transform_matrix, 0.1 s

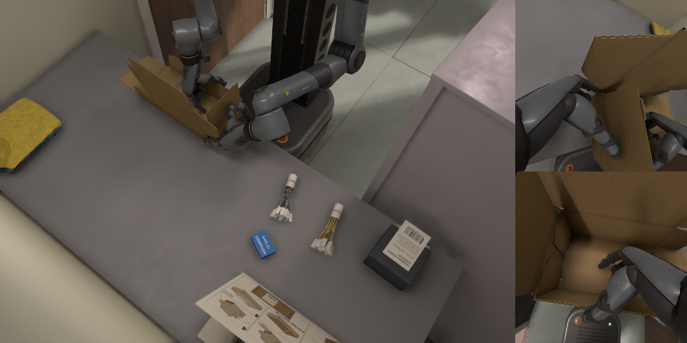R 446 15 41, -38 47 -79, 82 -23 -53, 62, tips 17 -9 122, 28 95 126, 6 44 75, -13 40 67. L 527 118 76, -39 -80 -45, -80 6 60, 76, tips 16 17 119, 29 -108 123, 6 -44 75, -13 -40 67. Base. Camera 1023 600 1146, -37 -26 -89, -59 81 1
right matrix: 0.431 0.817 -0.384 0.446 0.852 -0.228 0.471 0.015 0.297 -0.530 -0.794 0.041; gripper: 0.062; thumb: 0.017 -0.009 0.122; index: 0.028 0.095 0.126; middle: 0.006 0.044 0.075; ring: -0.013 0.040 0.067
left matrix: 0.453 -0.800 -0.392 0.527 -0.596 0.055 -0.801 0.118 0.663 0.597 -0.452 0.076; gripper: 0.076; thumb: 0.016 0.017 0.119; index: 0.029 -0.108 0.123; middle: 0.006 -0.044 0.075; ring: -0.013 -0.040 0.067
base: 0.000 0.000 0.000

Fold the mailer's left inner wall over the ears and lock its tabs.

right matrix: 0.439 0.807 -0.394 0.446 0.853 -0.237 0.464 0.013 0.281 -0.540 -0.793 0.034; gripper: 0.063; thumb: 0.016 -0.008 0.122; index: 0.029 0.099 0.125
left matrix: 0.533 -0.798 -0.281 0.524 -0.531 -0.057 -0.845 0.111 0.658 0.600 -0.455 0.075; gripper: 0.073; thumb: 0.018 0.017 0.119; index: 0.029 -0.103 0.125; middle: 0.006 -0.044 0.074
base: 0.000 0.000 0.001
